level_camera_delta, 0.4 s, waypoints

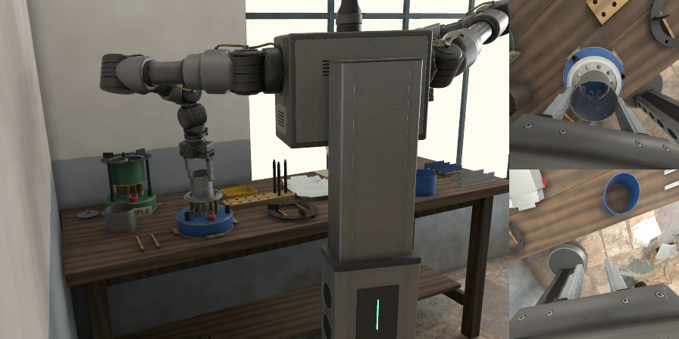R 574 258 1617, 1 100 0, 96 -1 29, 38. L -196 392 1459, 5 99 11, 87 1 -48, 73. Base. Camera 582, -1 25 97, 100 3 0

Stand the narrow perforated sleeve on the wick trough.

R500500500 L503506505492499504490
